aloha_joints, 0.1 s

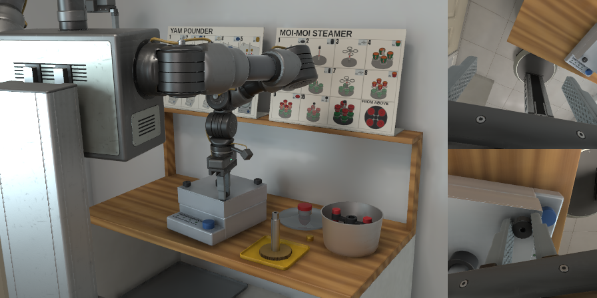R joints 87 28 -115 118 -68 -15 86, 416 -200 142, 0 -1 -100, -100 -3 0, 23. L joints 143 17 -139 72 -84 55 126, 560 295 589, 0 0 -100, 0 -100 0, 110. Torso joints 927. Camera -964 -808 703, 88 39 -27, 39 -92 -3
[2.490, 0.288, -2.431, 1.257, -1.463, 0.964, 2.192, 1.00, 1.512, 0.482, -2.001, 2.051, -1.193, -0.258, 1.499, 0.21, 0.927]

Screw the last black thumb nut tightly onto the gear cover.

[2.493, 0.292, -2.431, 1.260, -1.464, 0.963, 2.192, 1.00, 1.480, 0.493, -1.952, 2.055, -1.226, -0.266, 2.021, 0.00, 0.927]
